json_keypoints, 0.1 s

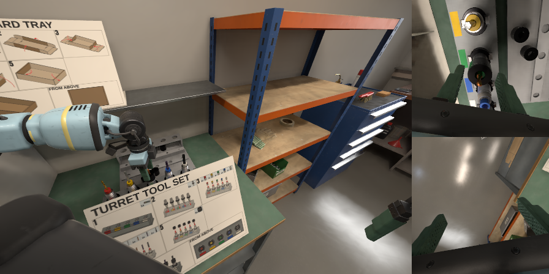R 319 -280 303, 0 1 -100, 17 99 1, 110. L 394 366 168, 0 0 -100, 90 44 0, 49. Base. Camera 116 30 604, 76 28 -58, 34 -94 0
{"right": {"points": [319.7, -280.7, 422.9, 308.1, -343.6, 302.3, 330.2, -215.5, 303.5]}, "left": {"points": [394.2, 366.2, 287.9, 424.6, 380.9, 167.7, 362.8, 350.9, 168.1]}, "base": [0.0, 0.0, 0.000]}

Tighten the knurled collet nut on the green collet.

{"right": {"points": [319.8, -280.7, 422.9, 308.3, -343.6, 302.3, 330.3, -215.5, 303.5]}, "left": {"points": [394.1, 366.1, 272.9, 424.6, 380.8, 152.8, 362.8, 350.9, 153.0]}, "base": [0.0, -0.1, 0.000]}
